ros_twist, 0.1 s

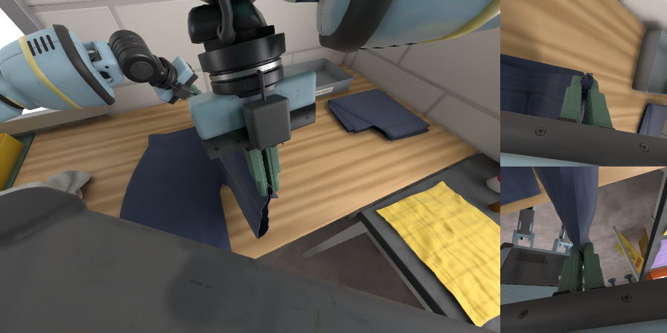R 310 25 1057, -25 -28 -93, 60 -79 7, 4. L 641 313 938, 63 -17 -75, 50 -66 57, 8. Base. Head 15 55. Camera 200 19 1250, 55 15 -82, 26 -97 0

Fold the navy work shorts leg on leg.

right_twist: {linear: {x: -0.074, y: 0.100, z: 0.017}, angular: {x: -0.04, y: 0.03, z: 0.00}}
right_gripper: {position: 0.006}
left_twist: {linear: {x: -0.044, y: 0.056, z: 0.006}, angular: {x: -0.14, y: -0.16, z: 0.04}}
left_gripper: {position: 0.005}
cmd_vel: {linear: {x: 0.000, y: 0.000}, angular: {z: 0.00}}
head: {pan: 0.00, tilt: 0.00}
